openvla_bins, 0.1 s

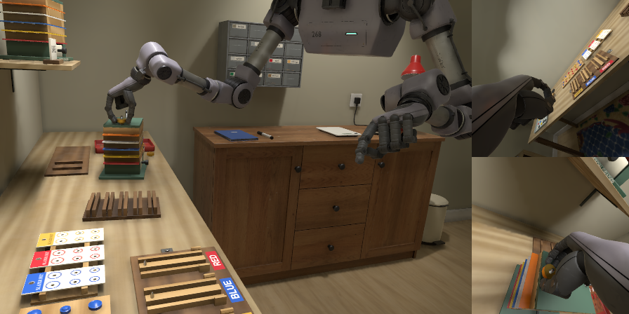R -362 -119 1173, -5 96 27, -99 -8 13, 28, tips 15 25 124, 22 68 125, 5 68 125, -11 40 60, -27 38 54. L 274 19 673, -15 95 -27, 80 28 52, 0, tips 32 -78 94, 26 -110 121, 5 -40 64, -11 -38 59, -27 -36 54. Base. Camera 396, 5 -97 -26

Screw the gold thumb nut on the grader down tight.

129 128 128 130 87 117 78 128 127 128 128 129 128 128 128 128 128 128 129 128 128 128 128 128 128 128 128 128 0 128 128 128 128 128 128 128 128 128 128 128 128 128 128 128 128 128 128
